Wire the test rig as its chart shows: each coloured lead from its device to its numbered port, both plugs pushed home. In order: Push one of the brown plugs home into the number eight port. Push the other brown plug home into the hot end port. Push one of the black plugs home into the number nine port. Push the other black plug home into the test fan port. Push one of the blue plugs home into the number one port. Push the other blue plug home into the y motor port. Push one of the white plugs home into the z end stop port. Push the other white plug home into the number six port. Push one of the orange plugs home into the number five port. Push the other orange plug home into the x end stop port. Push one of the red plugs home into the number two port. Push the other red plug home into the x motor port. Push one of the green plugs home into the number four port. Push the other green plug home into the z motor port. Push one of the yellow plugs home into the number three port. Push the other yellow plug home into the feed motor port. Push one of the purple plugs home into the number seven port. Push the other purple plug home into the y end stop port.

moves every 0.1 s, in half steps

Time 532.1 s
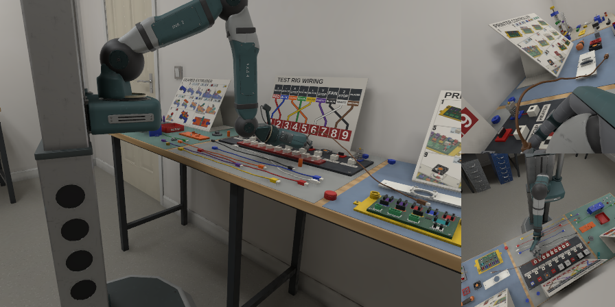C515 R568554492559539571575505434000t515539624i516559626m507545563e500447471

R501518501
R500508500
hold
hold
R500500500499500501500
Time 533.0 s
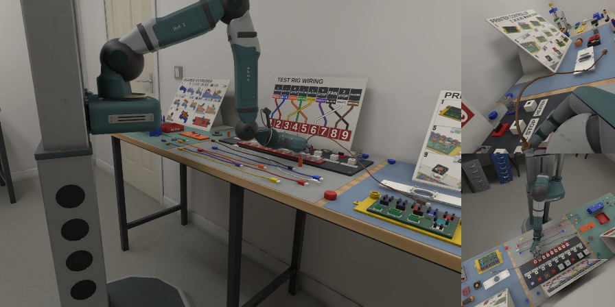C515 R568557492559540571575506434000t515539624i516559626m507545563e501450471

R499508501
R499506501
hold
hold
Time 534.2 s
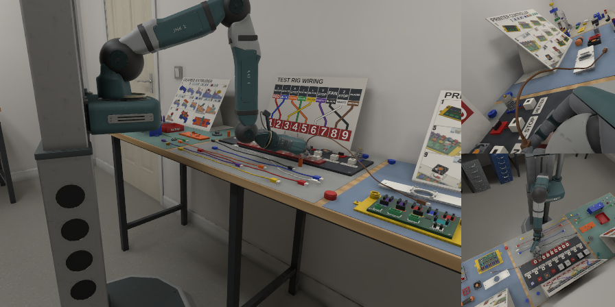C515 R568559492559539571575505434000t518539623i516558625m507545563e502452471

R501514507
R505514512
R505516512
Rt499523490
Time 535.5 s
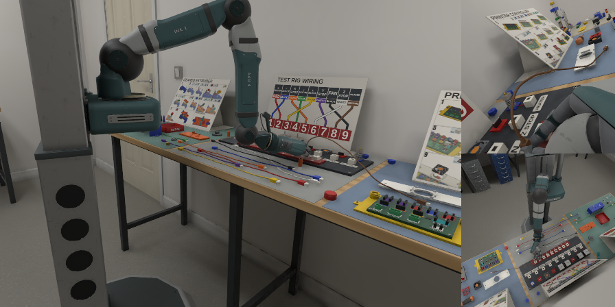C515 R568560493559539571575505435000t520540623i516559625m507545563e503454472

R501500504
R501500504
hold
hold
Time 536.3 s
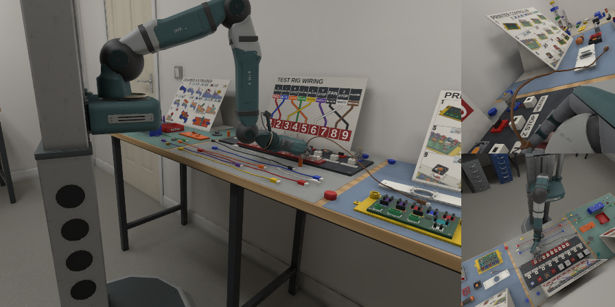C515 R569559493558540571575506435001t518537624i516560626m507545563e502453472

hold
R500498497
R489488485500502500500
R477476475500504500500t499497500m500499503
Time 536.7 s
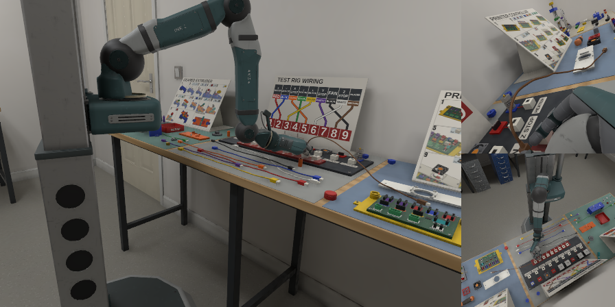C515 R567558491559540570575506434004t518535624i516563625m507545563e502452471

R473458471500506500500m500499504
R473444473t498497500m500500504
R478436479500504500500m500500502
R482440484t498498501m500498505
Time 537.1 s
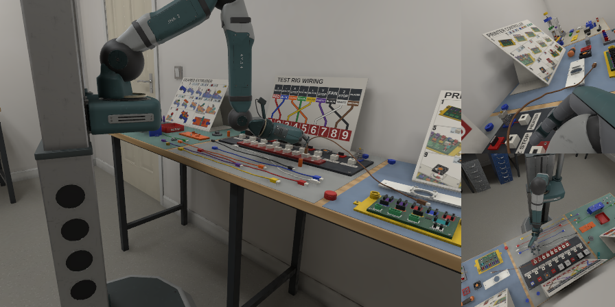C515 R563547486561540568573506431006t516532624i516563626m507544567e496441468

R488450490500502500500
R490462493m500499504
R494478497m500500502
Rm500501502
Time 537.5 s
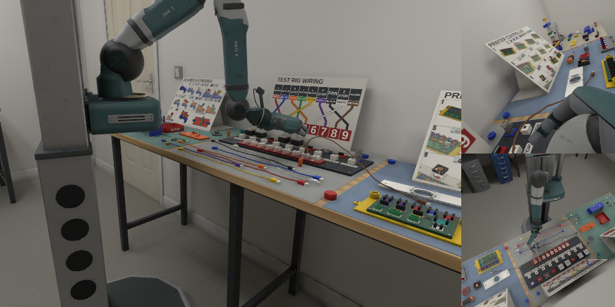C515 R561540485562540568572506431007t515531625i516563626m507542572e491434466

hold
Rm499501502
R503500497
R509498489492500500500
R518496478482498501500
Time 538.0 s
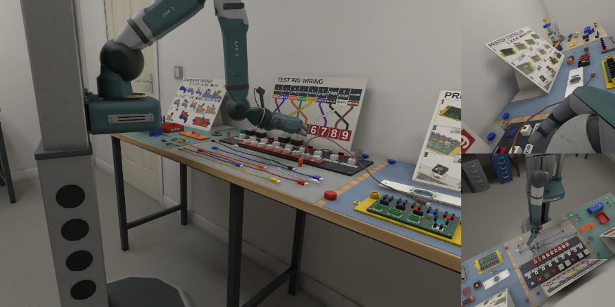C515 R562540484562541567572504431008t515531625i516563626m506543574e491433466

R527494467472496502500
R533494462467496503500
R537494458463494504500
R537492455463494504500
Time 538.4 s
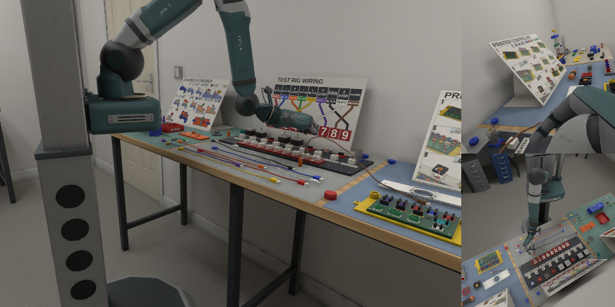C515 R568540477559556558574490434008t515531625i516563626m506543574e489431462

R537492455463494504500
R537492455464492506500
R537494455463492507500
R537494455463490507500
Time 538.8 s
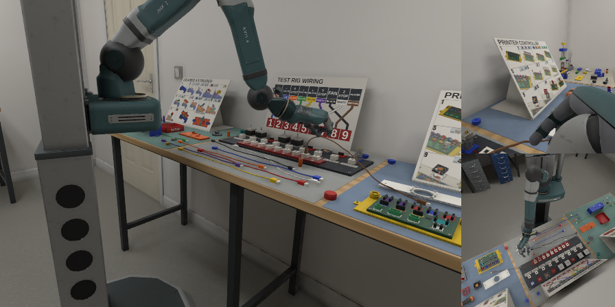C515 R576539467554571544578476442008t515531625i516563626m506543574e488430458

R536494456463490507500
R537492455466490507500
R537494455466490507500
R537494455464488509500
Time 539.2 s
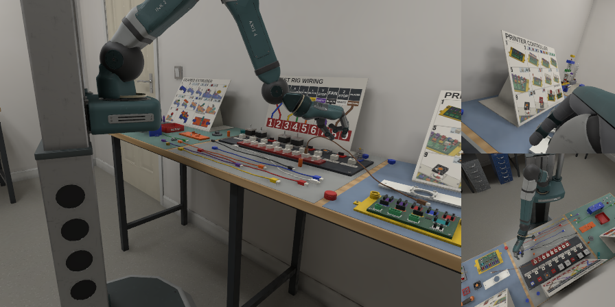C515 R583538458548583529583467456008t515531625i516563626m506543574e488430455

R537496458464486509500
R537494458466486510500
R536496456466486510500
R537496455466486510500
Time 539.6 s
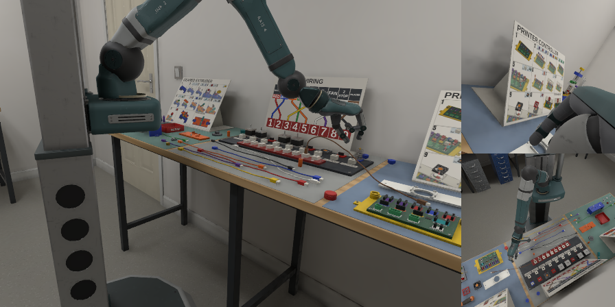C515 R590537450541590513589464471008t515531625i516563626m506543574e489431452

R537496458467484509500
R537496458468484510500
R537496458468484510500
R537496458468484510500
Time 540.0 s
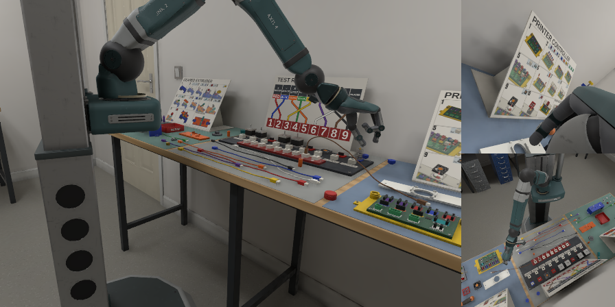C515 R598537440534594494594466492008t515531625i516563626m506543574e492435450

R537496458468482510500
R536496456468482510500
R536498456468482510500
R537500458468480510500
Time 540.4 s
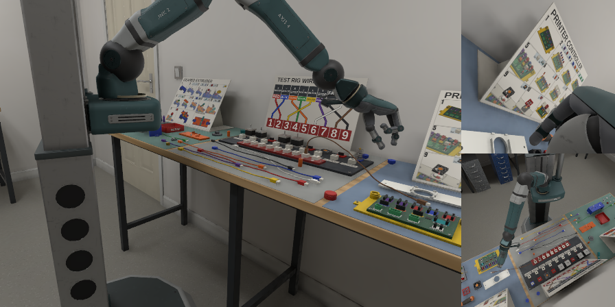C515 R606536431529593476596473511008t515531625i516563626m506543574e495439447

R536506459470480512500
R536512459470480512500
R537526458470480512500
R536542459470480512500
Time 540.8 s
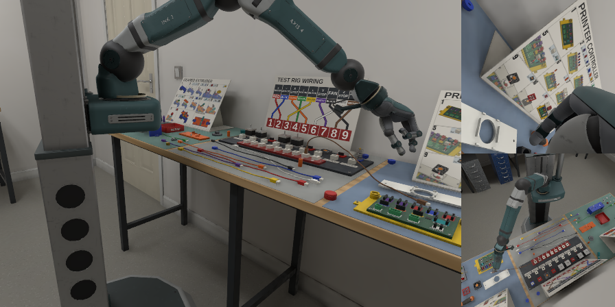C515 R613539422526588460595485529008t515531625i516563626m506543574e500448444

R533560462474480510500
R528570466478484509500
R521566473481486506500
R515550481486490505500
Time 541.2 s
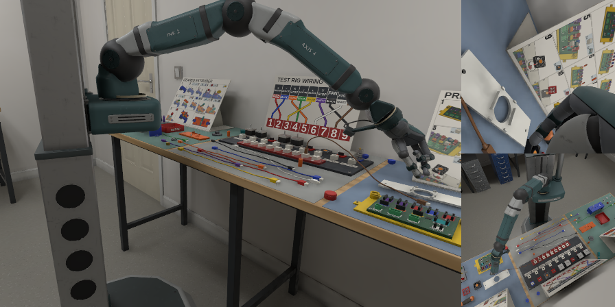C515 R619552414525582449591498542008t515531625i516563626m506543574e506463441

R507526490
hold
hold
R501498501
